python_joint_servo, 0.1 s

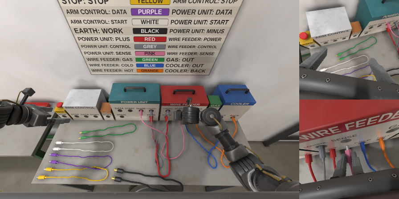R joints 20 18 -27 100 -55 -77 86, 540 -187 136, 50 0 -87, -1 -100 0, 15. L joints 3 76 -4 127 -62 -15 91, 440 415 315, 50 -28 -82, -48 -88 0, 110. Torso joints 930. Base. Head 0 51. Camera 126 -1 820, 62 0 -78, 0 -100 0
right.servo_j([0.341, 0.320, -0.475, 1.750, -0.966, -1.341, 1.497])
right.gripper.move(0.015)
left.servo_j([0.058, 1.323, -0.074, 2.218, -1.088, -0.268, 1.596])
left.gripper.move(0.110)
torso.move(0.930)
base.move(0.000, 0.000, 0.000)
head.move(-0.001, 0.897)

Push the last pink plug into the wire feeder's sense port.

right.servo_j([0.339, 0.322, -0.475, 1.751, -0.963, -1.338, 1.495])
right.gripper.move(0.000)
left.servo_j([0.063, 1.321, -0.077, 2.218, -1.091, -0.269, 1.597])
